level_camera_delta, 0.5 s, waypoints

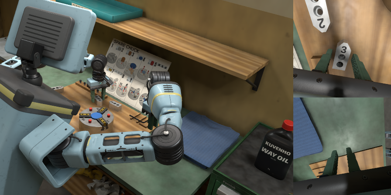R 109 732 1040, 1 100 -1, -68 0 -73, 22. L -162 854 1410, 0 100 0, -83 0 -55, 47. Base. Camera 893, 6 50 86, 99 -11 0

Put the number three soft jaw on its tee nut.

R500500499500500500500 L501499500500501500453 B500500500
